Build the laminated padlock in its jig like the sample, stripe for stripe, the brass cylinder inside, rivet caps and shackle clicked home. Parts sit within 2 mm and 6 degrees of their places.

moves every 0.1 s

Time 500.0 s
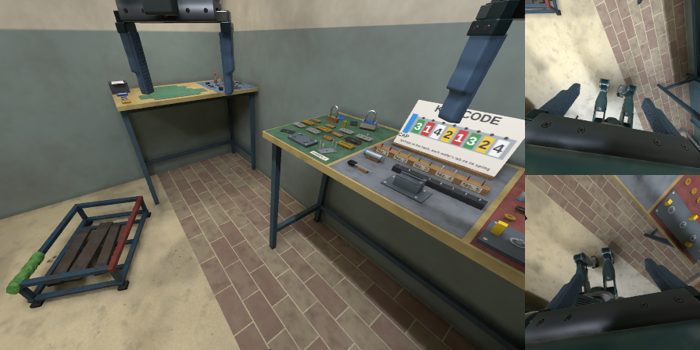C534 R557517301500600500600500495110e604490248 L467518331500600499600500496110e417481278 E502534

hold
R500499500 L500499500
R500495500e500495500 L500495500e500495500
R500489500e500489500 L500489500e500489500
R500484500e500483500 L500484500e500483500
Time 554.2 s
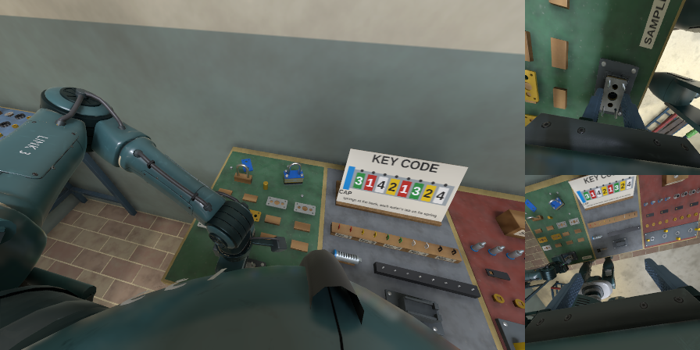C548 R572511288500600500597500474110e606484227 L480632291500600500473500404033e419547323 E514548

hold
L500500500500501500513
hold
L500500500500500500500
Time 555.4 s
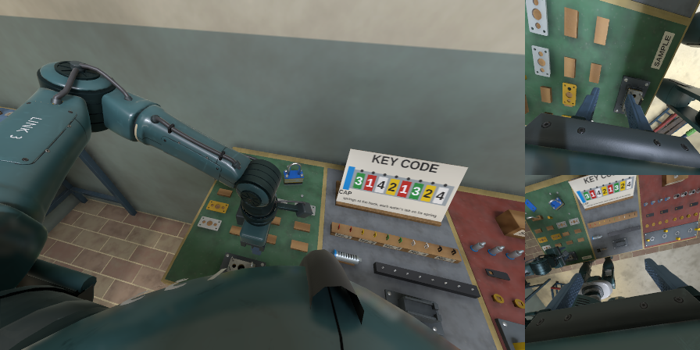C548 R572512288500600500597500474110e606484227 L494620305500600500473500404046e425539325 E514548

L539508538e532505504
L539510538e531508503
L538511538e533509501
L538512538e534512499
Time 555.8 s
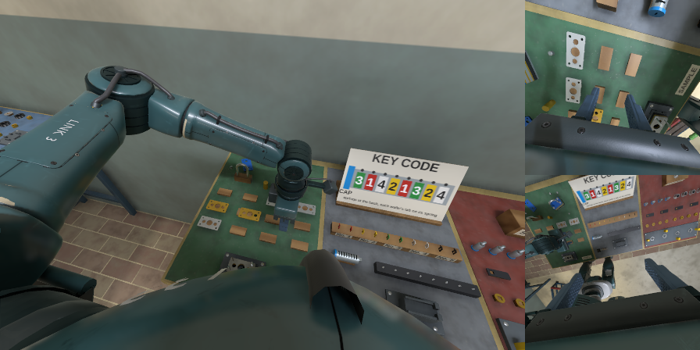C548 R572511288500600500597500474110e606484227 L511624321499600500473499404046e439541327 E514548

L539511538e536512497
L536511535e534514495
L531509532e533511494
L522507522
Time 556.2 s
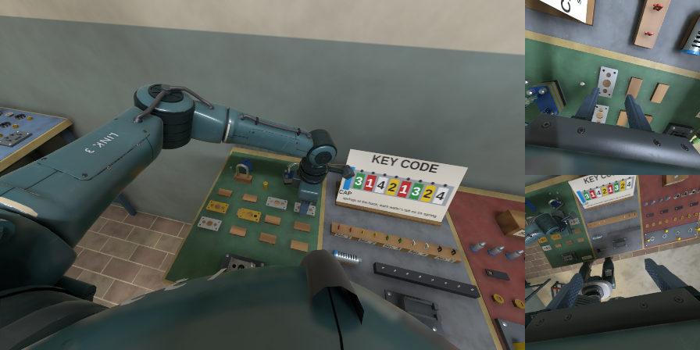C548 R572512288500600500597500474110e606484227 L525628335499600500473499404046e455547324 E514548

L510504510
hold
L499500501500499499500
hold
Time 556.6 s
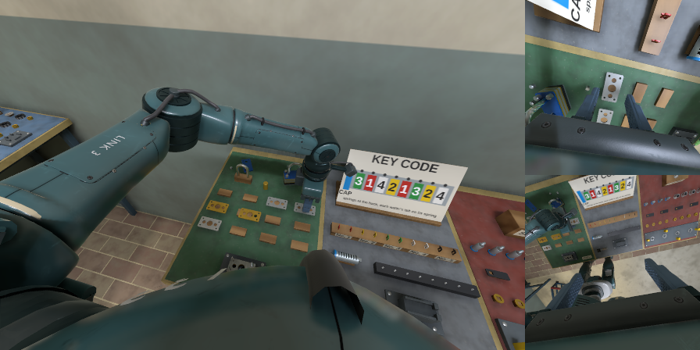C548 R572512288500600500597500474110e606484227 L527629336500600500473500404046e458548324 E514548

hold
hold
L499507500
L499514501
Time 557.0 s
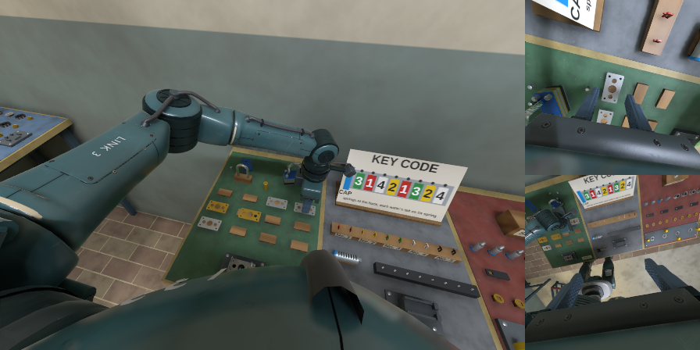C548 R572512288500600500597500474110e606484227 L527631336500600500474500404046e457548324 E514548

L499518501500499501500
L499516501
L500513500
L500508500
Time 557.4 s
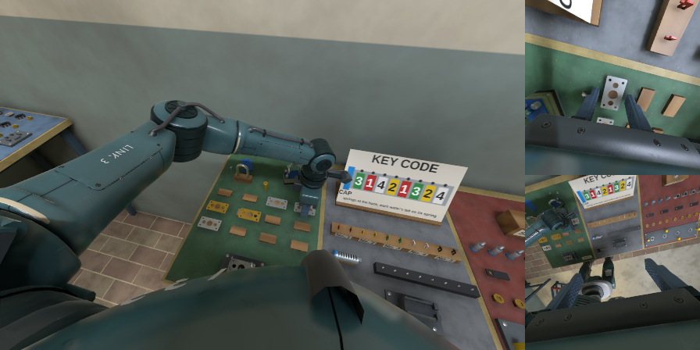C548 R572512288500600500597500474110e606484227 L526637337499600500474500403046e459552323 E514548

L500504500
hold
hold
hold
L500500500500500499460
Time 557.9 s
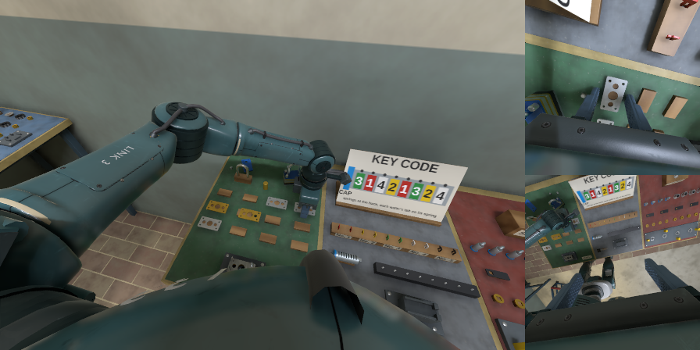C548 R572512288500600500597500474110e606484227 L526638337500600500474500403046e459553322 E514548

L500500500500500499460
L500500500500500500460
hold
hold
